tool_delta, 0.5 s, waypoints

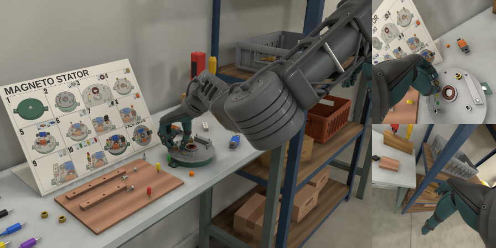R 541 360 1070, 0 100 0, -28 0 96, 96, tips 15 -12 123, 21 106 124, 4 106 125, -13 107 122. L -26 488 937, -1 100 0, 89 1 -46, 23, tips 15 -28 124, 24 -66 126, 6 -66 125, -10 -41 63. Base. Camera 529, 0 41 91, 100 -1 0

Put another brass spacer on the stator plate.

L491498479500500499499t500500500i500500500m500499500r500501502
